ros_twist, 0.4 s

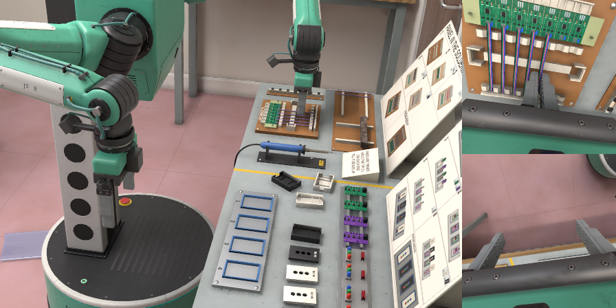R 208 -661 928, 0 0 -100, 0 100 0, 110. L 508 22 807, 0 0 -100, 0 100 0, 5. Base. Camera 543 -1580 1621, -12 85 -52, 99 16 3

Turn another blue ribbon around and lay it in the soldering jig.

right_twist: {linear: {x: 0.000, y: 0.000, z: 0.000}, angular: {x: 0.00, y: 0.00, z: 0.00}}
right_gripper: {position: 0.110}
left_twist: {linear: {x: 0.000, y: 0.001, z: -0.004}, angular: {x: -0.01, y: 0.00, z: 0.00}}
left_gripper: {position: 0.006}
cmd_vel: {linear: {x: 0.000, y: 0.000}, angular: {z: 0.000}}
